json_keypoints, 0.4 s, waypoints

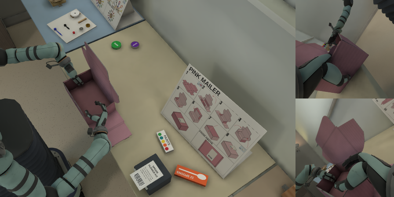R 454 -106 97, -22 98 -3, 98 22 4, 46, tips 10 9 104, 18 67 105, 3 67 105. L 475 115 21, 26 -19 -95, -5 98 -21, 5, tips 11 -32 103, 18 -49 104, 3 -50 105. Base. Camera 289 -826 1207, 30 47 -83, 84 -54 0
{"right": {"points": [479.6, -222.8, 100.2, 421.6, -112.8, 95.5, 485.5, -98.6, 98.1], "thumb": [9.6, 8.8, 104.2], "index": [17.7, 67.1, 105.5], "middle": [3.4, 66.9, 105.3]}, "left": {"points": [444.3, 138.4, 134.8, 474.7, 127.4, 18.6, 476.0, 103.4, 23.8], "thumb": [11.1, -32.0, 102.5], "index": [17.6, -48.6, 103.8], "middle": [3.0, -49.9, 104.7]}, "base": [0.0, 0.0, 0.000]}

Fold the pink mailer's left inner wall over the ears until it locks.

{"right": {"points": [482.6, -261.3, 112.2, 433.3, -146.6, 86.5, 519.3, -141.8, 87.0], "thumb": [12.7, -0.5, 104.1], "index": [17.7, 78.4, 105.5], "middle": [3.4, 78.4, 105.3]}, "left": {"points": [443.7, 137.2, 122.9, 474.8, 125.2, 7.2, 475.7, 105.6, 11.2], "thumb": [14.7, -45.0, 98.1], "index": [17.2, -41.5, 101.1], "middle": [3.2, -44.8, 102.2]}, "base": [-0.2, 0.0, 0.000]}
